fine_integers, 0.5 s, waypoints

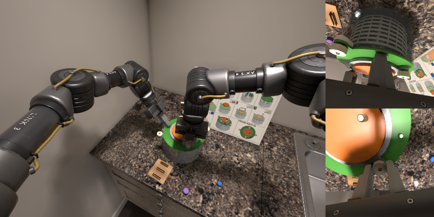R 501 -46 140, 0 0 -100, -14 -99 0, 24. L 606 53 125, -25 -59 -76, 92 -39 0, 0. Base. Camera 132 10 675, 72 9 -69, 13 -99 0
50148,-4593,14010,31324,-2149,40,2421,60601,5269,12451,21988,14606,-8062,0,0,0,0

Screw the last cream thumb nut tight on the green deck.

50085,-4547,13999,24946,-19139,-57,0,60605,5247,12252,21999,14612,-8039,35,1,0,-2
